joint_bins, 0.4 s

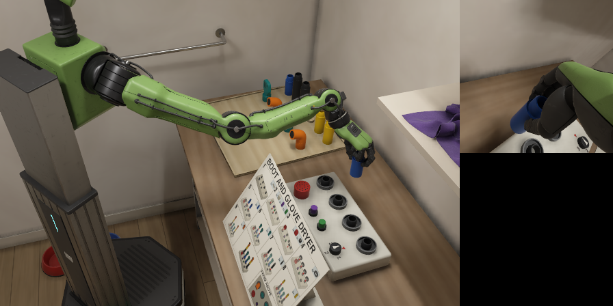R joints 45 50 48 -77 61, 506 -709 204, 7 -8 -99, -2 -100 8, 28, tips 16 25 124, 25 68 125, 6 68 125, -10 43 55. Torso joints 764. Base. Camera -553 -1100 1187, 56 49 -67, 64 -77 -2

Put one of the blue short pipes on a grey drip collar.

127 131 127 127 130 36 128 128 128 128 128 128 128 128 128 128 128 128 128 128 128 128
